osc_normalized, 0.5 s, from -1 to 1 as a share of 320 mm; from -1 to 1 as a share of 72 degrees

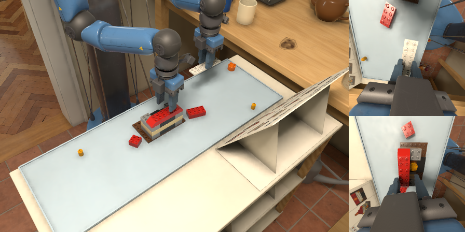R 440 -83 121, 0 0 -100, -98 -19 0, 40. L 375 143 137, 0 0 -100, -100 0 0, 25. Base. Camera 974 -502 804, -51 44 -74, 63 78 3

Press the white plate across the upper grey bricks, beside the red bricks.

[-0.098, -0.408, -0.006, -0.001, -0.001, 0.580, 0.46, 0.060, -0.424, -0.002, 0.000, 0.000, 0.000, 0.60, 0.000, 0.000, 0.000]
